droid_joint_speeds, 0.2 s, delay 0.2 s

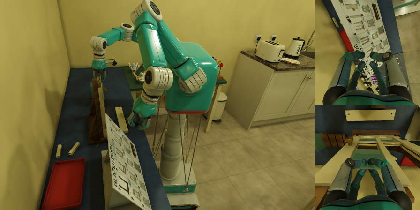R joints 99 32 -80 81 99 -85 11, 498 -48 1076, 8 1 -100, 54 84 5, 6, tips 0 -10 122, 10 0 123, 0 9 123, -9 0 123. L joints 142 16 117 135 -112 -72 -76, 274 441 1140, 30 -15 -94, -81 -56 -16, 19, tips 0 16 123, 17 0 123, 0 -16 123, -17 0 123. Torso joints 496. Base. Camera 279 992 1585, -11 -83 -55, -99 9 7

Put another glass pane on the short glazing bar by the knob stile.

[-0.13, -0.03, -0.08, 0.05, -0.13, 0.13, 0.05, 1.00, 0.000, 0.000, 0.000, 0.000, 0.000, 0.000, 0.000, 0.000, 0.000, 0.005, 0.000, -0.001, 0.01, -0.01, -0.01, 0.00, -0.01, 0.00, 0.00, 0.85, 0.000, 0.000, 0.000, 0.000, 0.000, 0.000, 0.000, 0.000, 0.000, 0.000, 0.000, 0.000, -0.002, 0.000, 0.000, 0.00]
